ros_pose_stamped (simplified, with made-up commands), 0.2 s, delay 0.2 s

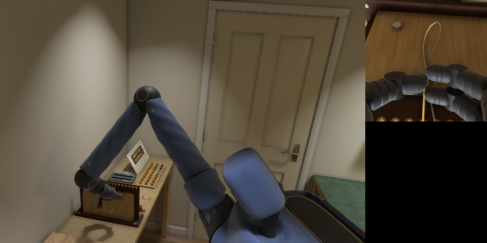R 442 -806 175, -29 -63 -72, 91 -42 0, 0, tips 0 -11 159, 15 9 160, -15 9 160. Base. Camera 442 475 1073, -26 -91 -33, -97 25 7
pose: {position: {x: 0.4423, y: -0.8065, z: 0.1749}, orientation: {x: 0.781, y: 0.500, z: -0.313, w: 0.203}}
gripper: {position: 0.0000}
thumb: {thumb_x: 0.0000, thumb_y: -0.0114, thumb_z: 0.1590}
index: {index_x: 0.0152, index_y: 0.0086, index_z: 0.1605}
middle: {middle_x: -0.0152, middle_y: 0.0089, middle_z: 0.1602}
base: {forward: 0.0000, left: 0.0000, turn_left: 0.000}

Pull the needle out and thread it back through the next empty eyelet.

pose: {position: {x: 0.4432, y: -0.8040, z: 0.1792}, orientation: {x: 0.778, y: 0.499, z: -0.321, w: 0.207}}
thumb: {thumb_x: 0.0000, thumb_y: -0.0077, thumb_z: 0.1562}
index: {index_x: 0.0152, index_y: 0.0045, index_z: 0.1584}
middle: {middle_x: -0.0152, middle_y: 0.0045, middle_z: 0.1587}
